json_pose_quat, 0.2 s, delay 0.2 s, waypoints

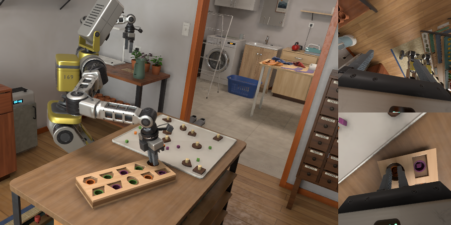R 217 -646 46, 25 7 -97, 26 -97 0, 17. L 377 437 289, 0 0 -100, 0 -100 0, 110. Base. Camera -206 -1641 690, 39 84 -36, 92 -37 13
{"right": {"position": [0.217, -0.646, 0.046], "rotation": [0.017, -0.983, -0.129, -0.129], "gripper": 0.017}, "left": {"position": [0.377, 0.437, 0.289], "rotation": [0.000, 1.000, 0.000, 0.000], "gripper": 0.110}, "base": [0.000, 0.000, 0.000]}

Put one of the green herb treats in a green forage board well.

{"right": {"position": [0.230, -0.641, 0.086], "rotation": [0.016, -0.983, -0.127, -0.133]}, "left": {"position": [0.378, 0.437, 0.288]}}
